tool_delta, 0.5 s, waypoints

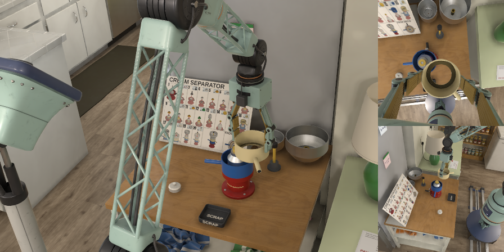R 139 971 1390, 1 100 -1, 78 -1 -63, 119. Base. Camera 1992, -4 54 84, 100 8 0

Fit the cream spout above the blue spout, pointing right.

R521444482501500423496 B500500500
